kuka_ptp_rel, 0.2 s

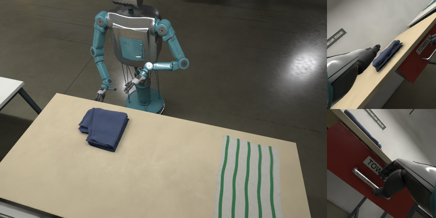R joints 12 26 -57 65 80 54 -38, 475 -219 720, 79 0 -62, 62 0 79, 41, tips 15 19 125, 21 74 125, 4 75 125. L joints 13 38 -54 128 156 54 -122, 413 90 889, 46 -16 -87, -82 29 -49, 30, tips 55 -104 74, 27 -144 97, 4 -153 102. Torso joints 339. Base. Camera 1303 552 1951, -59 -14 -80, -25 97 1

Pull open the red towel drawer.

R: PTP_REL {A1 2.41, A2 -2.22, A3 -0.81, A4 -5.78, A5 -1.53, A6 0.07, A7 3.42}
R: GRIP(40.1)
L: GRIP(29.4)
